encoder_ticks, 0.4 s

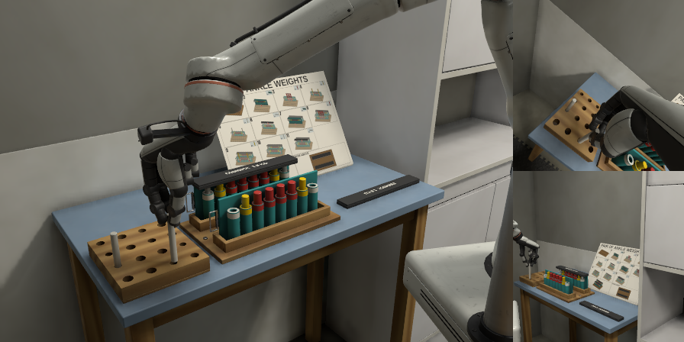R joints -78 20 99 -55 49 63, 280 610 940, 0 0 -100, 87 49 0, 2, tips 22 53 176, 34 75 178, 9 77 178, -14 58 83, -30 58 75. Torso joints 463. Base. Camera -548 593 1357, 91 -16 -38, -18 -98 -1
1164,2280,3176,1420,2606,2768,2,22,53,176,34,75,178,9,77,178,-14,58,83,-30,58,75,463,0,0,2048

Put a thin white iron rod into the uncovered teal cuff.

1201,2183,3197,1458,2650,2654,0,22,62,174,33,72,177,8,72,176,-14,60,79,-31,60,72,463,0,0,2048
